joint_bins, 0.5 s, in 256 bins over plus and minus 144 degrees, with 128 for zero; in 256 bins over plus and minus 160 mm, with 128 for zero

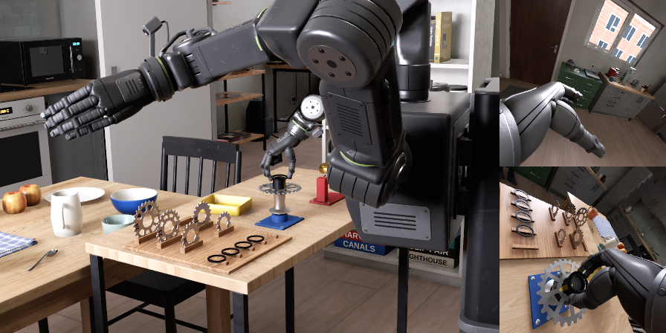R joints 91 89 -96 98 102 -50 -27, 481 -452 122, 3 -6 -100, 87 50 0, 38, tips 12 14 105, 20 64 105, 5 64 105, -9 36 48, -18 35 44. L joints 18 133 1 133 63 -71 169, 450 405 425, 89 4 -45, 4 -100 0, 81, tips 13 10 103, 18 -89 104, 3 -89 105, -11 -90 102, -24 -88 86. Torso joints 693. Base. Camera -186 1182 567, 41 -88 -23, -91 -41 -3

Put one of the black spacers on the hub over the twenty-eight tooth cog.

127 127 128 125 132 127 125 72 128 131 127 127 127 128 128 126 128 128 128 127 128 128 127 128 128 128 128 128 128 128 255 128 128 128 128 128 128 128 128 128 128 128 128 128 128 128 128 128 128 128
